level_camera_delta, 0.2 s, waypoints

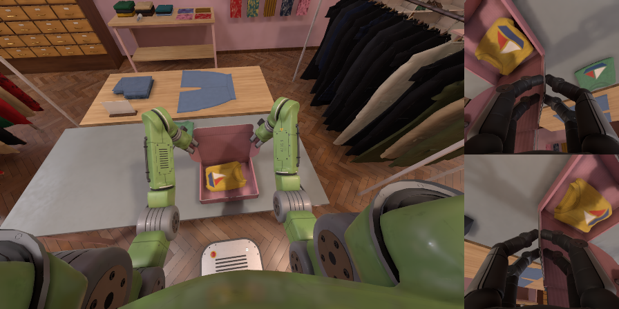R 121 585 466, -22 95 24, -74 0 -68, 0, tips 18 -9 145, 18 5 144, -18 8 145, -18 -7 145. L -192 583 430, 16 94 30, -88 0 48, 0, tips 19 11 146, 18 -4 144, -18 -9 146, -18 6 144. Base. Camera 826, 0 83 56, 100 0 0

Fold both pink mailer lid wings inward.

R498500500500502501500t500509496i500493497m500485492r500512494 L502500500500498500500t500492497i500506498m500512494r500493497 B500500500
